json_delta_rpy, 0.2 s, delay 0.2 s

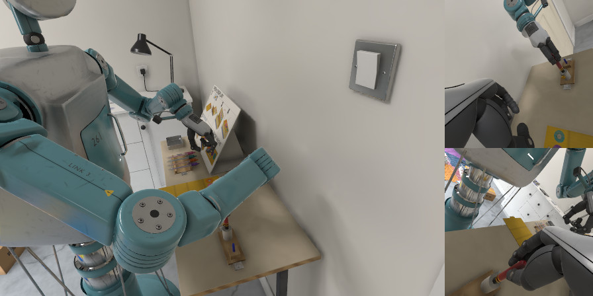R 428 -82 854, -5 6 -100, -56 82 8, 4, tips 16 37 124, 24 56 125, 6 57 125. L 388 141 922, 6 -4 -100, -82 56 -7, 11, tips 17 -28 106, 17 -66 108, 6 -44 74. Base. Camera 401 -644 1353, 6 88 -47, 99 -11 -8

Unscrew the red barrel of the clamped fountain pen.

{"right": {"position": {"x": 0.3, "y": 1.0, "z": 0.0}, "rotation": {"roll": 0.5, "pitch": 0.0, "yaw": 25.4}, "grip": 0.00}}
